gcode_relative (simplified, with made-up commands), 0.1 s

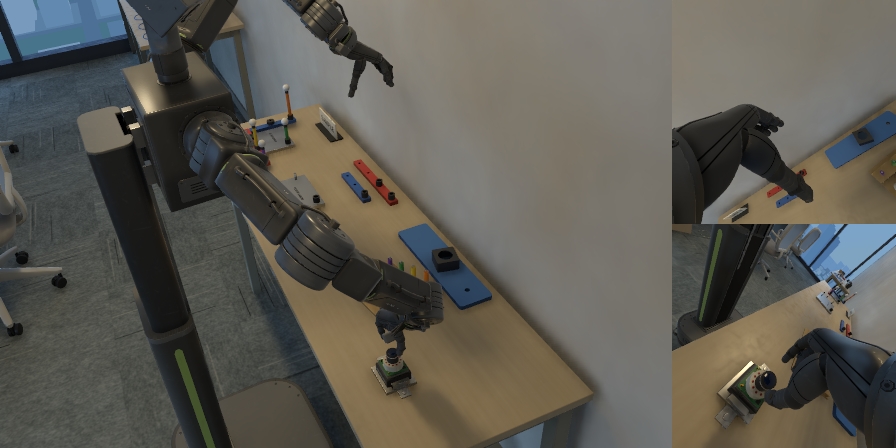R 292 -403 105, 0 0 -100, -12 99 0, 29, tips 12 11 104, 12 68 105, 5 37 62, -8 34 55, -18 33 50. L 474 -15 482, 0 0 -100, -100 0 0, 81, tips 13 10 103, 18 -89 104, 3 -90 105, -11 -90 102, -24 -88 86. Base. Camera -116 -1227 1079, 29 76 -58, 90 -42 -9

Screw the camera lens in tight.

G4 P0
